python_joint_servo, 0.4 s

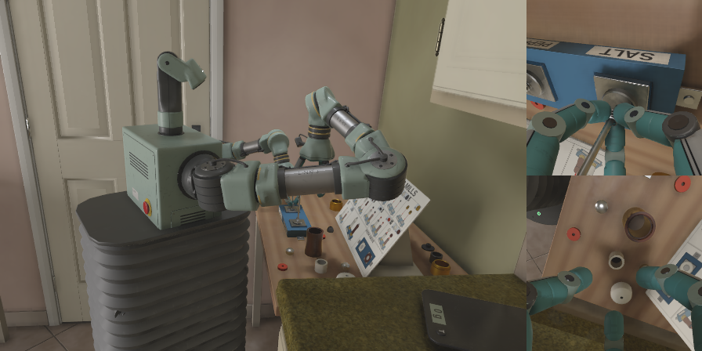R joints 101 48 -67 126 -120 142 -116, 355 -216 234, -1 0 -100, 82 -58 -1, 43, tips 0 -30 146, 26 15 146, -26 15 147. L joints 67 30 -59 98 -129 106 117, 513 57 58, 0 -44 -90, 1 90 -44, 6, tips 0 8 145, 10 -6 147, -12 -6 147. Torso joints 297. Base. Camera -343 -923 605, 56 76 -33, 81 -58 4
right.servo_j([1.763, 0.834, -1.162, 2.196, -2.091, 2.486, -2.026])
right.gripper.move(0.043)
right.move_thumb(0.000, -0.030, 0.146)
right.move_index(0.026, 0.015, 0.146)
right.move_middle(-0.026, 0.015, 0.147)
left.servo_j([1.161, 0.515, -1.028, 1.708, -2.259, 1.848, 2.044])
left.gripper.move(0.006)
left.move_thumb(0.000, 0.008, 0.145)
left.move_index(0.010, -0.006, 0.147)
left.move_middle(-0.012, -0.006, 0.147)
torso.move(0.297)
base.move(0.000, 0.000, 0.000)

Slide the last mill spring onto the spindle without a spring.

right.gripper.move(0.044)
right.move_index(0.026, 0.015, 0.147)
left.servo_j([1.152, 0.516, -1.030, 1.708, -2.263, 1.840, 2.043])
left.gripper.move(0.000)
left.move_thumb(-0.001, 0.003, 0.143)
left.move_index(0.001, -0.002, 0.142)
left.move_middle(0.001, 0.002, 0.139)
